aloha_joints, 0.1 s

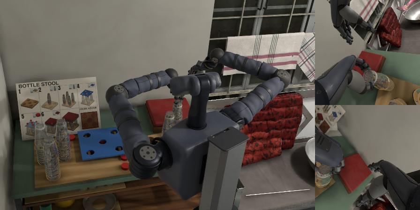R joints 12 111 5 117 98 -63 31, 451 -392 315, 0 0 -100, 100 0 0, 96, tips 15 -12 123, 21 106 124, 4 106 125, -13 107 122, -28 104 102. L joints 108 -10 -92 80 88 -56 35, 436 -262 250, 0 0 -100, -48 88 0, 29, tips 15 -24 124, 23 -67 125, 6 -68 125, -10 -43 56, -22 -41 51. Torso joints 651. Base. Camera -759 875 1255, 65 -54 -53, -62 -79 5
[1.883, -0.176, -1.606, 1.393, 1.544, -0.980, 0.603, 0.30, 0.015, -0.024, 0.124, 0.023, -0.067, 0.125, 0.006, -0.068, 0.125, -0.010, -0.043, 0.056, -0.022, -0.041, 0.051, 0.206, 1.934, 0.092, 2.050, 1.713, -1.098, 0.542, 1.00, 0.015, -0.012, 0.123, 0.021, 0.106, 0.124, 0.004, 0.106, 0.125, -0.013, 0.107, 0.122, -0.028, 0.104, 0.102, 0.651, 0.000, 0.000, 0.000]

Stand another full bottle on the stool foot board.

[1.871, -0.173, -1.618, 1.406, 1.526, -0.968, 0.616, 0.15, 0.017, -0.046, 0.117, 0.022, -0.055, 0.122, 0.006, -0.058, 0.121, -0.010, -0.043, 0.056, -0.021, -0.041, 0.051, 0.209, 1.934, 0.090, 2.051, 1.713, -1.099, 0.543, 1.00, 0.015, -0.012, 0.123, 0.021, 0.106, 0.124, 0.004, 0.106, 0.125, -0.013, 0.107, 0.122, -0.028, 0.104, 0.102, 0.651, 0.000, 0.000, 0.001]
